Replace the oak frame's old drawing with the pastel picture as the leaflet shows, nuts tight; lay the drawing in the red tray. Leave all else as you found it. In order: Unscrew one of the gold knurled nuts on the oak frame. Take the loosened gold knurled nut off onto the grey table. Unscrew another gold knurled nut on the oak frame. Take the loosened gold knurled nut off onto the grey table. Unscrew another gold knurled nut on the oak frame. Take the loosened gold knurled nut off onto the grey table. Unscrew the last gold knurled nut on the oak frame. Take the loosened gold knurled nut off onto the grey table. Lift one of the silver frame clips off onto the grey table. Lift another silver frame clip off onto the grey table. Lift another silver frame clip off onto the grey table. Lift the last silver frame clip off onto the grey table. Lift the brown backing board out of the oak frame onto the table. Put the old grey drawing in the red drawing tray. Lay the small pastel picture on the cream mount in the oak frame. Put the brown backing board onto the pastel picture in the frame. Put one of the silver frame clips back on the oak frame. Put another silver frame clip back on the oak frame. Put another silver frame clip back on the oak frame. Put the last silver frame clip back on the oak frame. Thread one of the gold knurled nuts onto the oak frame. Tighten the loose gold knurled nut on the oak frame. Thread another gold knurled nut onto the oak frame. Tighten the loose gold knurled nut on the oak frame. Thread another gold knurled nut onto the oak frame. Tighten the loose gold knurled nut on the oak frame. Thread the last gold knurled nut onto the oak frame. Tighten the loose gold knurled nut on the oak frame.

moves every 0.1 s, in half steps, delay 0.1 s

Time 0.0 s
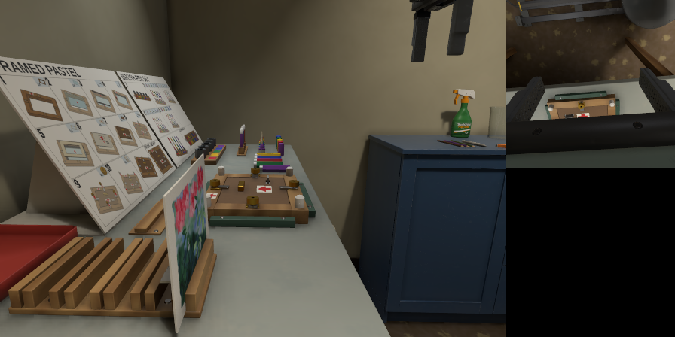C513 R576487395500600500498500400110e591395312

hold
B500495500
B500483500
B500468501
B500455501
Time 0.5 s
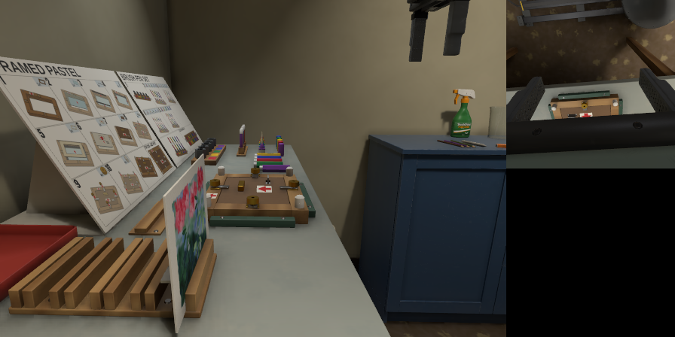C513 R576487399500600500498500400110e591395315

B500448501
B500446501
B500450501
B500460501
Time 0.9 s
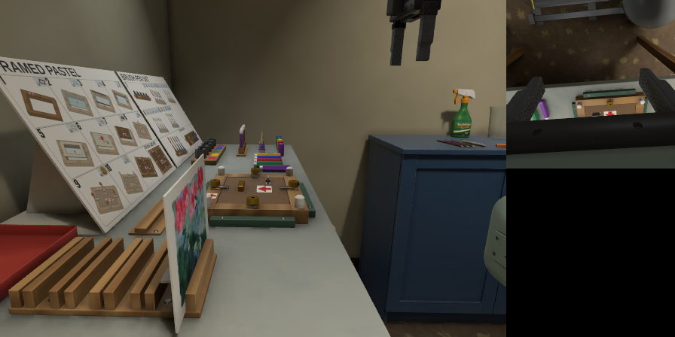C513 R577487422500600500498500400110e591395337

B500474500
B500489500
hold
hold
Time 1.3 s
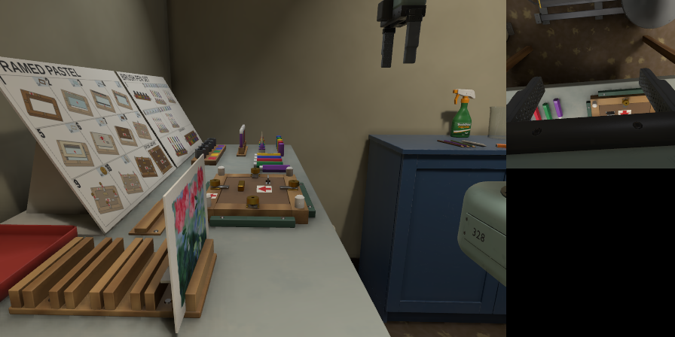C513 R577487432500600500498500400110e591395350

hold
hold
hold
R494506497500514500460
R486514494500534500460
